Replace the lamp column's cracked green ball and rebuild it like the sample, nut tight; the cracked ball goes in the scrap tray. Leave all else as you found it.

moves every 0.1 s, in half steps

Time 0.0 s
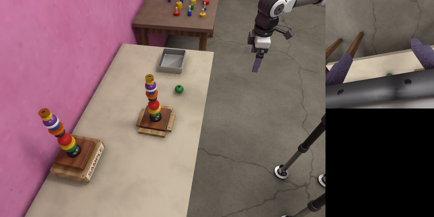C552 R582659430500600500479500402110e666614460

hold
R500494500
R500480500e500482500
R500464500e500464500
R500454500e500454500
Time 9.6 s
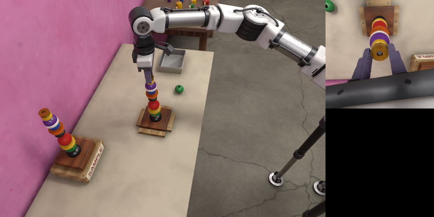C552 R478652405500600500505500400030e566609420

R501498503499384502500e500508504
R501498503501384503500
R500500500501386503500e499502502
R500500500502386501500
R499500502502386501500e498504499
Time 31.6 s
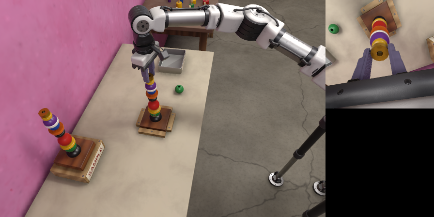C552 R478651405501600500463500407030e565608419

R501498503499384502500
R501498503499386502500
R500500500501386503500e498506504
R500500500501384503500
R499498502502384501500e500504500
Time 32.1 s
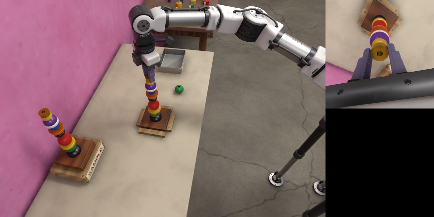C552 R478651405500600500560500420030e565610420

R501498503502386501500
R501498503502386501500e500502500
R499498502501384503500
R499498502501384503500e499504502
R499498502501386503500
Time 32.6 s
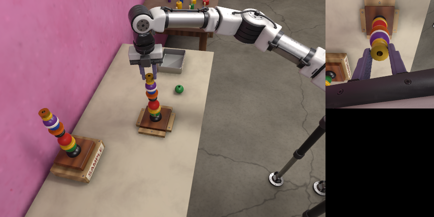C552 R478651405501600499599499510030e565612420

R499498502501386503500e502498501
R499498502501384503500
R499498502501384503500
R499500502501386503500e503504504
R497500501500386504500
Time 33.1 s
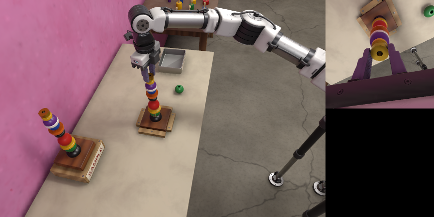C552 R478651405501600500543499590030e564613420

R497500501500392504511
R497500501501430503500e499502502
R500500500499472502500
hold
R499500502
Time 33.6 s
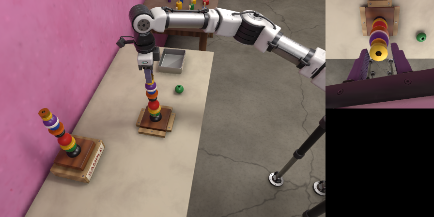C552 R478651405500600500503500600041e565613421

hold
hold
hold
hold
R500500500500546500500
R500498500501592498500e502490496
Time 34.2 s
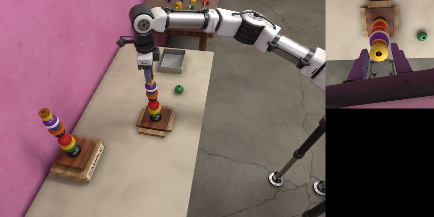C552 R478651405500600500514500599041e565614421

R500500500499612497500
R500498500498614499500
R500502500498616499500e502496501
R500500500500616500500
R500500500501614498500
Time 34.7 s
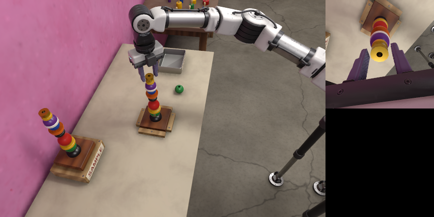C552 R478651405500600500592500540041e565612420

R500500500499614497500e499496497
R500500500498616499500
R500500500500616500500e506488501
R500500500500614500500
R500498500498614499500
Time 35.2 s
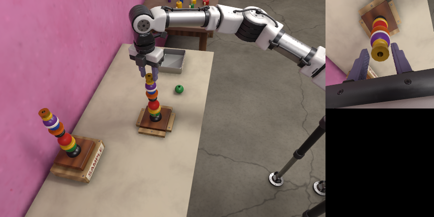C552 R478651405500600500582500442041e565610420

R500500500498616499500e500498500
R500502500498616499500
R500500500498614499500e501490498
R500500500499614497500
R500498500499616497500e500490496
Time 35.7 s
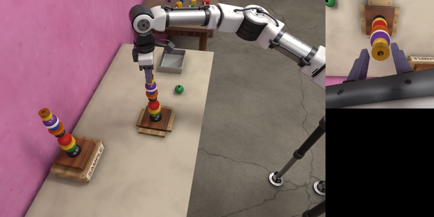C552 R478651405500600500493500400041e566609420

R500500500500616500500
R500500500500614500500e504488500
R500500500498614499500
R500500500498616499500
R501500498498616499500e503490499
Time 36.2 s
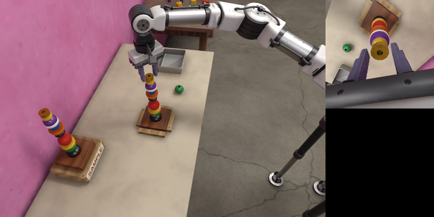C552 R478651405500600500411500455041e566607419

R500500500500614500500
R500498500500614500500
R500500500498614499500e504488497
R500500500498616499500
R500500500500616500500
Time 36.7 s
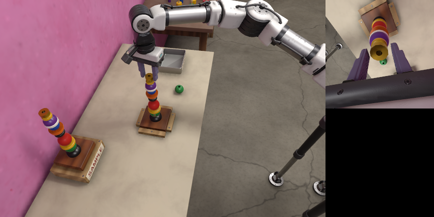C552 R478651405500600500415500553041e567604419

R500500500500608500500e501492498
R500500500498568499500
R500500500498528499500
hold
R500500500500500500460
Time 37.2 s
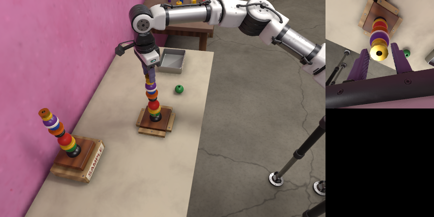C552 R478651405500600500453500588041e567603419

hold
R500500500
hold
hold
hold
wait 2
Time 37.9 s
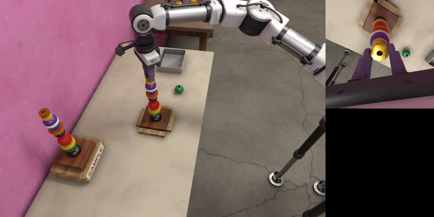C552 R478651405500600500453500588030e567603419

R499500502502454501500e498500499
R499500502502408501500
R499500502502386501500e497508501
R499500502502386501500
R499500502501386503500e498508504
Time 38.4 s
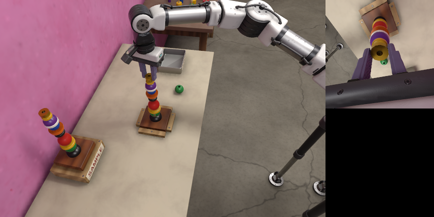C552 R478651405501600500406501535030e566605419

R500500500501384503500
R500500500501384503500e500506504
R500500500501384503500
R499500502501384503500
R499500502501384503500e500508504
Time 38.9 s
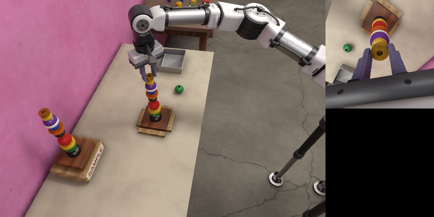C552 R478651405501600500422501438030e566608419

R500500500501386503500
R500500500499386502500e503504504
R499500502499384502500
R501500503499384502500
R501500503500386500500e502504501
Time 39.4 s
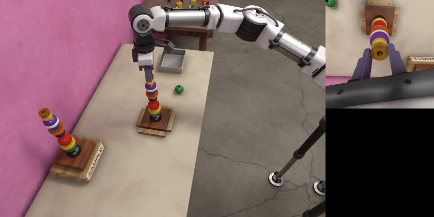C552 R478650405500600500513500401030e565610420

R500500500502386501500
R500500500502384501500
R499500502502384501500e502504501
R501500503501386503500
R501500503501386503500
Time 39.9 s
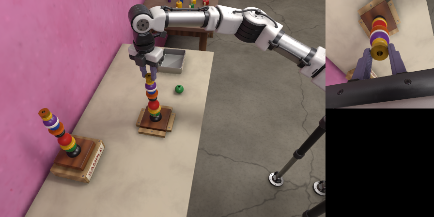C552 R478650405501600500592499460030e565611420

R499500502501384503500e501504503
R499500502501384503500
R499500502501384503500
R499500502501384503500e503502504
R499500502501386503500
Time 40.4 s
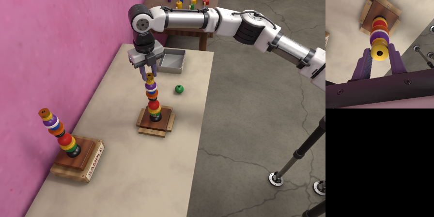C552 R478650405501600500581499558030e564612420

R499500502501386503500
R497500501501384503500e504500502
R497500501501392503511
R499500502501430503500
R499500502499472502500
